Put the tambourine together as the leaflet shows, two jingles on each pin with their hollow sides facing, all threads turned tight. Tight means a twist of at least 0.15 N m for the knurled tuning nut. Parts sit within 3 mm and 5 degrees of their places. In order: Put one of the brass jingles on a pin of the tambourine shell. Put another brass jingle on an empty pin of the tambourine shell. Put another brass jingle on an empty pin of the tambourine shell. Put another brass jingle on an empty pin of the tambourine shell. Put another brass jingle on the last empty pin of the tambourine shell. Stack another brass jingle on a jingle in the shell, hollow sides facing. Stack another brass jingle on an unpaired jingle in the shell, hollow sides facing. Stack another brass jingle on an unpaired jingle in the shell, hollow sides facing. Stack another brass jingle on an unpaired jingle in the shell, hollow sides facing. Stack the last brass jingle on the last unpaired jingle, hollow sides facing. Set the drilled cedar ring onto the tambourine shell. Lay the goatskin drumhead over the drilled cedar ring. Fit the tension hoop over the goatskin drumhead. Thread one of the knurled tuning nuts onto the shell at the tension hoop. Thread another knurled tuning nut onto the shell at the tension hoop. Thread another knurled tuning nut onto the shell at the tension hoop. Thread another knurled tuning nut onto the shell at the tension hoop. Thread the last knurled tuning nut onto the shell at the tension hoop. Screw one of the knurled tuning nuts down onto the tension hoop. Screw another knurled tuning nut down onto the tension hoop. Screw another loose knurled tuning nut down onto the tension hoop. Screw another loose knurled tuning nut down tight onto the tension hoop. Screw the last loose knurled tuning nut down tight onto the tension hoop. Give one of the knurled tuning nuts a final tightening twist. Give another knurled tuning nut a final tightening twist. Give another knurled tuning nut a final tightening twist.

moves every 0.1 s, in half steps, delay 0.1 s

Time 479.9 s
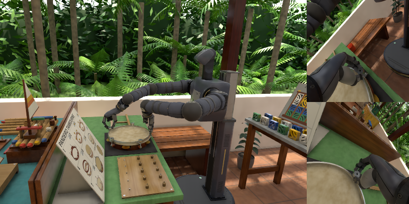C514 R433625558495600500400495502015t512532623i524561623m506563624r490543556l478541551e499573630 L500624555501600505489505401014t517468624i523436625m506442625r490457556l478459551e547566472

L502500500
R500500500500500500500 L500500500500500500500
hold
Lt496473489
Rt509525490i498491497
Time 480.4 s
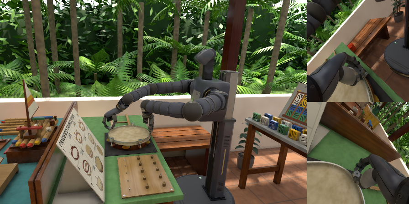C514 R433625558495600500400495502015t513532623i524561624m506563624r490543556l478541551e499573630 L500624555501600505489505401014t516468624i523436625m506442625r490457556l478459551e547566472

Rt509523491m500489495 Lt498475490i498516494m499509495
Rt504512497i499496499m500495498 Lt499487496i499508498m500504498
Rt499500500i500500499m499500500 Lt501500500i500499500m501500500
Rt499498500i500501500m500501500 Lt501502500i500498500m500498500
Rt500498500i500503500m500503500 Lt501502500i500497500m500497500
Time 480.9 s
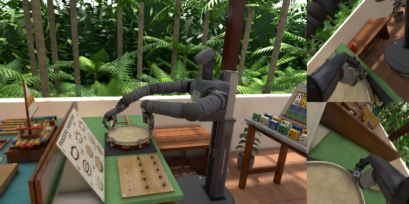C514 R433625558495600500400495502018t512530624i524562623m505564625r490543556l478541551e499573630 L500624555501600505489505401017t515469624i524435626m507441625r490457556l478459551e547566472

Rt501497500i500504501m500504500 Lt500503500i500497500m500496500
Rt502493500i500507501m500506500r500498502l500499501 Lt500508500i500492500m500490500r500502502l500501502
Ri500506501r500499504l500499503 Li500496500r500501504l501503503
Rt501496501m501503501r500498507l501497504 Lt500506500r500503504l501502505
Rt501499501l501499505 Lr500501506
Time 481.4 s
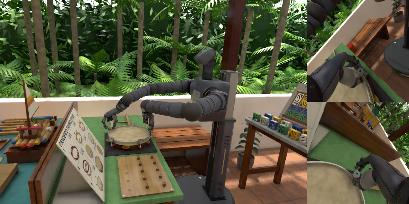C514 R433625558495600500400495502031t514523624i524569625m506570625r490542558l478541552e499573630 L500624555501600505489505401032t515476624i524428626m506431625r490458558l478460553e547566472

Rr500500503 Lr500500504l500501503
Rr500500502l500500503 Lr500499503l500500502
Rr500500502 Lr500500502l500500502
R500498500500494500500l500500502 L502500500500494500500r500500502
R496496500500482500500r500500502 L504498502500484500500l501500501
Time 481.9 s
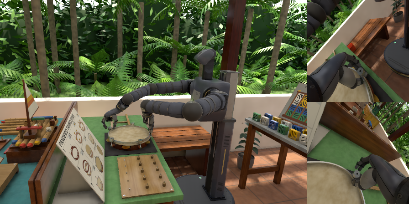C514 R433625558495600500400495502034t515522625i524570625m506571625r490541564l478539558e499573630 L500624555501600505489505401034t515478624i524429626m506429625r490459564l478461558e547566472

R496496502500464500500r500499501 L504498502500466500500r500501501
R498498502500446500500 L502500500500446500500t501500500
R500500502500438500500 L502500500500436500500t500499500l500499501e533470480
R500498502498436500500 L502500500500434500500
R500498502498444500500 L502498502502444500500
